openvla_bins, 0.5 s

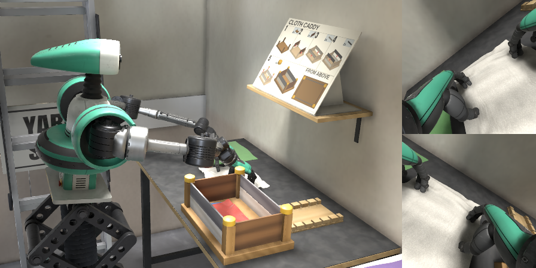R 160 205 1947, -2 90 44, 96 -10 26, 57, tips 15 10 124, 24 83 125, 6 83 125, -10 40 66, -22 39 60. L 112 150 2099, 3 97 24, -96 9 -26, 58, tips 15 -10 124, 24 -83 125, 7 -83 125, -10 -40 66, -22 -39 60. Base. Camera 1660, 2 -94 -34

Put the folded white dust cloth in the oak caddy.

128 128 128 128 128 128 104 128 132 128 127 124 128 128 124 127 128 128 128 128 128 128 128 128 128 128 128 128 107 129 124 128 128 132 128 128 133 128 128 128 128 128 128 128 128 128 128
